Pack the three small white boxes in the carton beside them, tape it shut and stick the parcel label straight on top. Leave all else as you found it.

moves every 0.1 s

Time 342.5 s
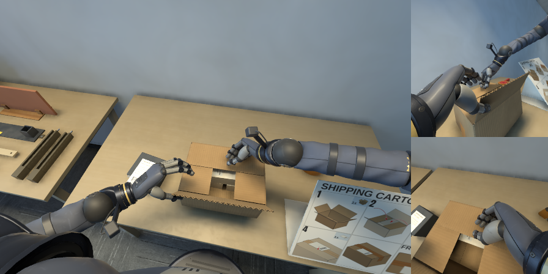C553 R518644335437577488512525596014t515532624i521561625m504561625r487565623l473564609e612575280 L482629307582557509463564432065t515496624i521416625m504415625r487415622l472413609e374598238 E512553

L504493533489492502500t500494500
Rr499500500 L505499534491494502500t501492500
L505505533494495503500t501491500
Rr500499500 L505510531496496504500t501492500
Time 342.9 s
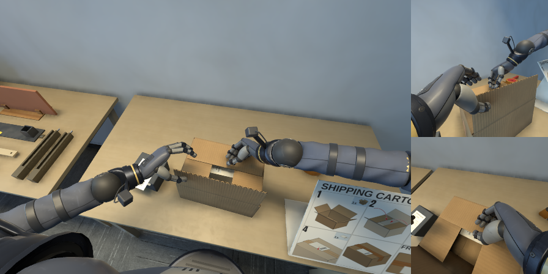C553 R518644335437577488512525596014t515532624i521561625m504561625r487565622l473564609e612575280 L483630321579561509467553422061t517491624i521416625m504415625r487415622l472413609e373598252 E512553

Rr500499500 L506517528498498504500t499493500
Rr500498500 L505521524500499503500
L504523518500500503500t496498500
Rr500499500 L503524512500500503500t494500500
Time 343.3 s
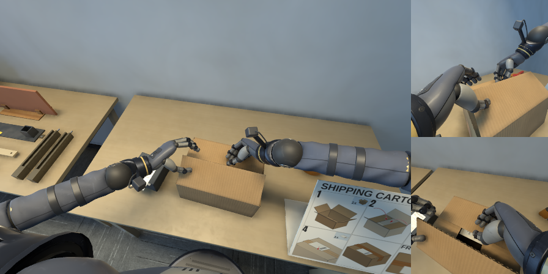C553 R518644335437577488512525596014t515532624i521561625m504561625r487562622l473564609e612575280 L485638330576565508466550421053t520484624i521416625m504415625r487415622l472413609e376601262 E512553

L502525508500500503500t493503500
L501524505501500503500t492506500
L500517503t491509500
Lt490511500
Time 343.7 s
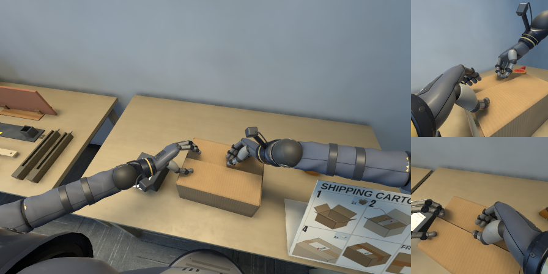C553 R517644335437577488512525596014t515532624i521561625m504561625r488562622l473564609e612575280 L485645332574567509464550421052t518483624i521416625m504415625r487415622l472413609e379604264 E512553

Lt490512500
Lt491513500
Rr499500500 Lt492513499
Lt492513499
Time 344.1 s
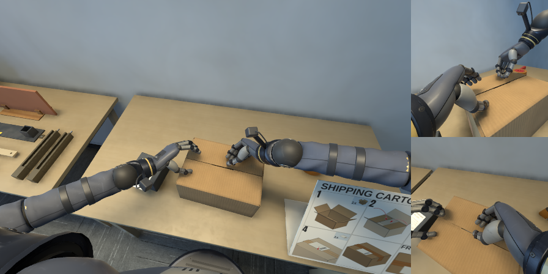C553 R517644335437577488512525596014t515532624i521561625m504561625r487561622l473564609e612575280 L485645332574567509464550421056t515487624i521416625m504415625r487415622l472413609e379604264 E512553

Lt493513499
R503494500 L497495499t493513499
R509477499 L491479500t493514499
R512463498499501501500r500501500 L487466503t495511499
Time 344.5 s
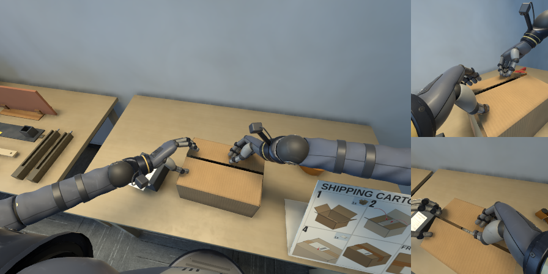C553 R520638334437577488512526596014t515532624i521561625m504561625r487562622l473564609e614572279 L483639332574567509464550421067t511497624i521416625m504415625r487415622l472413609e377601264 E512553

R511458497498502503500 L486462505501500501500t497506499
R505458499496505509500t500498500i500503500m500502500r501503500l500502500 L488468510502499504500t499500499
R497458502491510518500e510485490 L489483520503497509500t504494500
R490458504486515527500t500496500i500504500m500504500r500504500l500504500e507493491 L489495528504496513500t505494501i500501500m500501500r500501500
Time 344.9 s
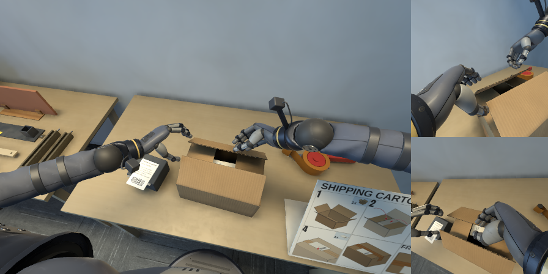C553 R520619334422562489517538591018t515530624i521563625m504563625r488565622l473566609e619563275 L478629339567573513462549421067t511497623i521416625m504415625r487415622l472413609e371588271 E512553

R487457507483518532500r500502500 L487502532505496516500t505494501
R489456508482519535500t500496500i500504500m500505500r500503500l500504500 L485505532504496517500t503496501
R492454509481518535500m500503500 L483506529503497518500t502489500i500505500m500503500
R496453510481517535500t500496500i500504500m500504500r500504500l500505500 L481505527503498519500t501499500i500501500m499500500l500501500
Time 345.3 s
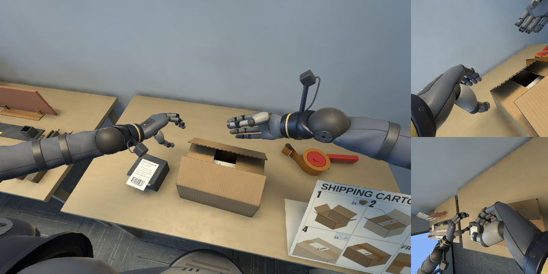C553 R515598338401515503512569572026t515526624i521568625m504568625r488568622l473570609e622565270 L470632352545587520454542422055t515488624i521419625m504417625r487416622l472413609e372579281 E512553

R500453512480517536500m500503500 L480504525502499519500t500494500i500503500m500502500
R505454513480516536500t500495500i500504500m500504500r500505500l500504500 L479503523501500519500t500496500e504480518
R509455513480514536500m500503500 L478502521500500519500t500497500i500501500m500501500r500501500e504481516
R513456514479513536500t500495500i500505500m500504500r500504500l499504500 L476501520500501519500t500502500i500498500m500499500
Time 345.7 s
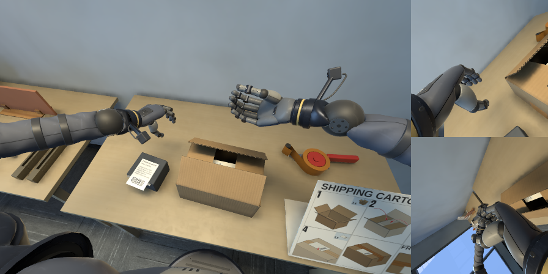C553 R518576345410467529484587547036t515521624i521572625m504572625r488573622l473575609e624568266 L459633362519596521444528422051t515485624i521420625m504418625r487416622l472414609e373570289 E512553

R517458514479513537500m500503500 L475501517499502519500t500504500i500497500
R520460514479512537500t500496500i500505500m500505500r500504500l500505500 L474500515497503518500i500498500r500501500l500501500
R524463514480510537500l500503500 L474499514496504518500
R527466514480509537500t501496500i500504500m500504500r500505500l500504500 L473497512495505518500m500501500
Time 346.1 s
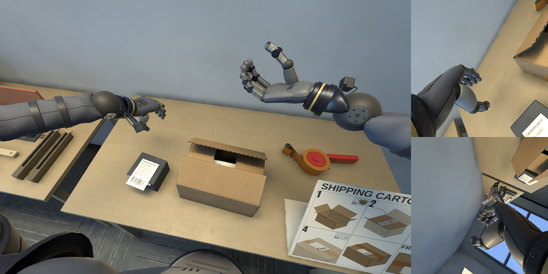C553 R529558352444440557443578526045t514517624i521577625m504577625r488577622l473580609e626568263 L447634368494599516435508424056t515489624i521418625m504417625r488417622l472415609e375565293 E512553

R530470513480508538500 L473496510494506517500
R531472512480507539500t500495500i500504500m500504500r500505500l500504500 L472495509494507516500
R533477512481507539500r500503500l500503500 L471494506493508516500
R534480511482506539500t500495500i500504500m500505500r500504500l500504500 L472492504492509515500t500499500i500501500r500501500l500501500
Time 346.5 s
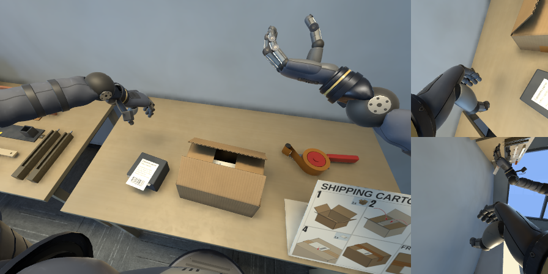C553 R544547359487441580410541515054t515512624i521582625m504582625r487582622l472584609e627571259 L434631371472596508428484432056t515489624i521418625m504418625r488417622l472415609e376562296 E512553

R535485510482505539500m500503500 L473490502490509513500
R536489509482504540500t500496500i500504500m500504500r500504500l500504500 L474489501489510511500
R537492508483505540500t500497500 L475487499489512510500
R536496507484505540500t500495500i500505500m500505500r500504500l501501500e502504493 L477487498489513508500t500497500i500501500m500501500r500501500
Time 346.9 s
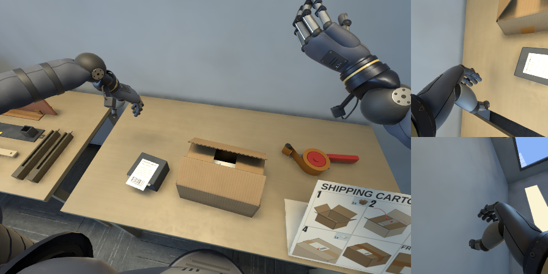C553 R561543363521468592402487518063t515508624i521586625m504586625r487587622l472589609e627575256 L422626371458591499422463449055t515488624i521418625m504418625r488418622l472416609e377559298 E512553

R535499505485504541500r500503500l500502499 L479486496489513505500t500493500i500504500m500502500
R534503504486504541500t500495500i500505500m500505500r500505500l500504498 L482485495488514502500t500499500i500501500m500501500e503491505
R532507503486504541500 L485484495489515500500t500502500
R531510502487505541500t500496500i500504500m500504500r500504500l499506498 L488483495490516498500t500503500l500501500
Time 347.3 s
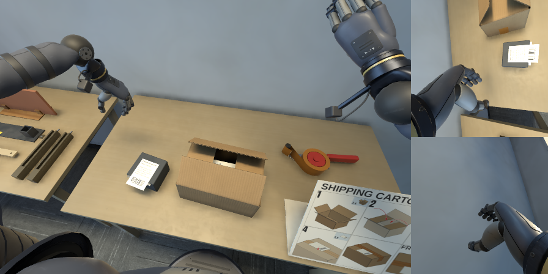C553 R576547365535507594428438531074t515503624i521591625m504591625r487592622l473590609e628577253 L415619368455589494415455473052t515486624i521420625m504419625r488419622l472416609e378556299 E512553

R530513500488505541500t500497500r500503500l499506498 L490483494491516496500t500501500
R528516499488506541500t500495500i500504500m500504500r500504500l499507497e500506494 L493483495492515494500
R526518497488507542500e501504494 L495483495493515493500
R524520495489507542500t500496500i500505500m500505500r500505500l500504498 L496483495494515492500m500501500r500501500
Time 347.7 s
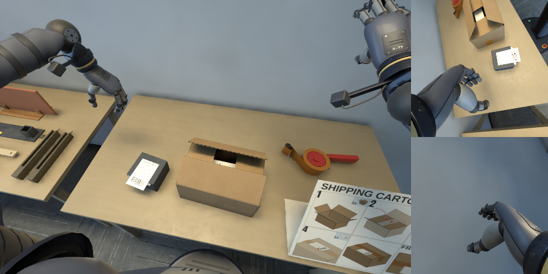C553 R588555364526544586479415549083t515497624i521596625m504596625r487596622l473595607e628580250 L412612366462592494407462499052t515487624i521420625m504419625r488419622l472417609e379555300 E512553

R522523494489508541500 L498483495496515490500
R519525492489509541500t500496500i500504500m500505500r500505500l499506497 L499483496497515489500
R516527490489510541500e499507494 L500483496498514489500
R514528489488512540500t500496499i500503500m500504500r500504500l499506497e499506495 L501483496499514488500t500499500i500501500l500501500
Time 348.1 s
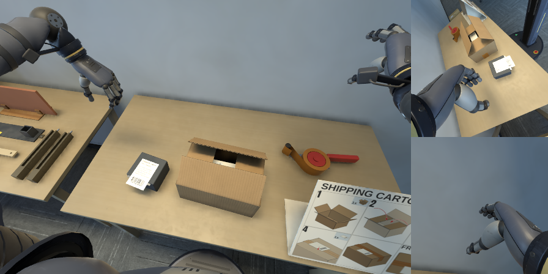C553 R595568360502566575536430561093t515493624i521601625m504601625r487602622l473598606e627583247 L413605364477597497405478521052t515487624i521420625m504420625r488419622l472417609e379554300 E512553

R512529487488513540500i500503500e498507495 L502483496500513487500
R509531484488514539500t500495499i500504499m500505500r500505500l499506497e498508493 L501487497500511490500
R507532482487515538500 L500494499500506495500
R504526484489513531500 L501498500
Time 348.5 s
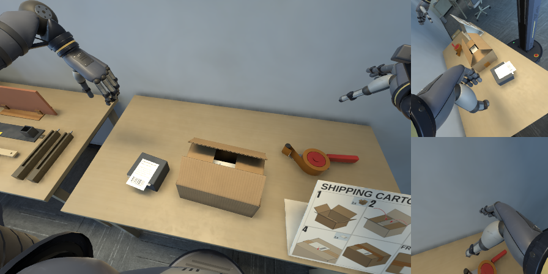C553 R598581353475573564578475558096t515488623i521602625m504606626r487607622l472604602e627587244 L413601364489599500406490533051t515486624i521421625m504420625r488419622l472418609e379554300 E512553

R502514492494507516500i500503499 L501500500
hold
hold
hold
